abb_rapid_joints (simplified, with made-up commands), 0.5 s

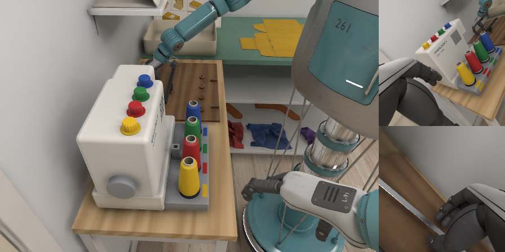R joints 31 57 -50 67 40 -33 43, 493 -518 30, 0 -1 -100, 93 -35 0, 27, tips 15 25 124, 21 68 125, 4 67 125. L joints 46 51 -36 90 98 -67 -37, 497 237 254, -4 -27 -96, -52 83 -21, 96, tips 15 12 123, 21 -106 124, 4 -106 125. Torso joints 407. Base. Camera 722 368 624, -31 -68 -66, -91 42 0
T_ROB_R: MoveAbsJ [31.0,57.2,-49.5,67.2,40.3,-32.9,43.2], v10, fine, tool0;
T_ROB_R: g_MoveTo 27.4;
T_ROB_R: Set_thumb [15.4,25.4,124.3];
T_ROB_R: Set_index [20.9,68.3,125.1];
T_ROB_R: Set_middle [4.1,67.4,125.2];
T_ROB_L: MoveAbsJ [46.2,50.5,-36.1,89.6,97.9,-67.4,-36.8], v10, fine, tool0;
T_ROB_L: g_MoveTo 96.0;
T_ROB_L: Set_thumb [15.2,12.0,123.1];
T_ROB_L: Set_index [21.2,-105.7,124.2];
T_ROB_L: Set_middle [4.1,-106.2,125.3];
Set_torso [407.0];
Set_base [0.0,0.0,0.0];

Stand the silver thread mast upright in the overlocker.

T_ROB_R: MoveAbsJ [30.9,56.3,-49.6,65.9,39.8,-32.2,43.1], v20, fine, tool0;
T_ROB_R: g_MoveTo 23.5;
T_ROB_R: Set_thumb [14.9,26.3,124.6];
T_ROB_R: Set_index [20.9,66.6,125.3];
T_ROB_R: Set_middle [4.1,66.7,125.1];
